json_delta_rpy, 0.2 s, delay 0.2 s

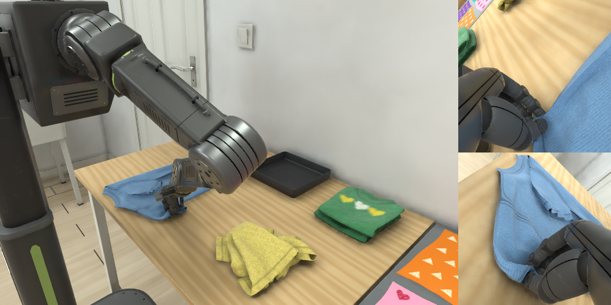R 221 -137 773, 1 4 -100, 15 99 4, 0, tips 14 39 102, 18 48 105, 3 48 104, -10 44 102, -23 45 92. L 468 -78 773, 0 5 -100, 11 99 5, 0, tips 15 -39 101, 18 -50 105, 3 -47 104, -10 -43 102, -23 -45 92. Base. Camera -165 -818 1311, 60 68 -42, 75 -67 -1

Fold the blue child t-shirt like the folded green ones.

{"right": {"position": {"x": 0.4, "y": 5.4, "z": 14.6}, "rotation": {"roll": -1.9, "pitch": 0.5, "yaw": 0.0}, "grip": 0.01}, "left": {"position": {"x": 1.0, "y": 2.3, "z": 5.9}, "rotation": {"roll": -1.6, "pitch": -0.2, "yaw": 0.0}}}
